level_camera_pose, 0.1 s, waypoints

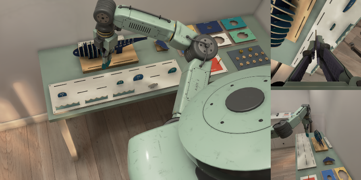R -48 823 663, 0 100 0, 75 -1 -66, 2. Base. Camera 971, 8 85 52, 100 -9 0
R488706416500600500575499434002 B500500500

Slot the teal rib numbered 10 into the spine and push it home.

R493696431501600501597499474000
